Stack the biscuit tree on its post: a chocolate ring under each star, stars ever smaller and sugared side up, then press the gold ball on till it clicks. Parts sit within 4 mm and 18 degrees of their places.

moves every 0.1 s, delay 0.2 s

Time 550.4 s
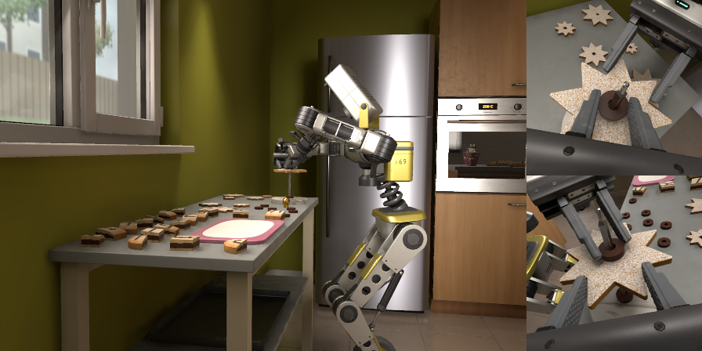C503 R526526849513542410401500486066e590499911 L526524840459564565584500554034e538472734

R500536500 L500536499e494522504
R500535500 L500536500
R500533500 L500534500
R500527500 L500527500
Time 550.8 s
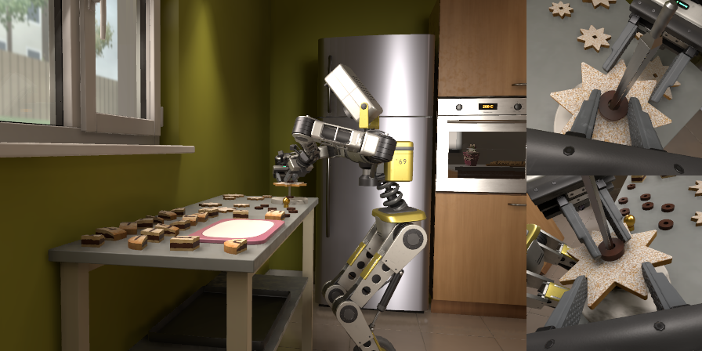C503 R526542849513542410401500486066e588501911 L526539840459564565585500553034e536481736

R500519500500500500512 L500519500499499500513
R500510500 L500510500
L500503500500500500500
hold
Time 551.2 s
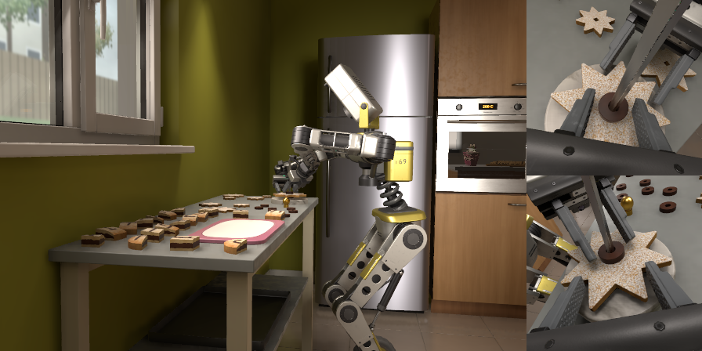C503 R526553849513542410401500486079e585502910 L526550840459565564584500554047e534491738

hold
hold
R498495507 L503496493
R495490512 L505491484500498500526
